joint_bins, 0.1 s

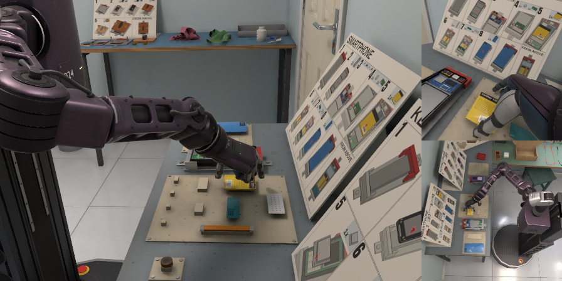R joints 78 57 -102 112 45 -37 81, 506 -124 834, -2 40 -91, 100 5 0, 52, tips 12 -5 105, 13 83 105, 5 37 62, -9 34 55, -18 33 50. Torso joints 611. Base. Camera 547 -835 1234, -13 90 -41, 99 12 -4

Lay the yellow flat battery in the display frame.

125 128 128 127 124 129 130 166 128 128 128 128 128 128 128 128 128 128 128 128 128 128 128 128 128 128 128
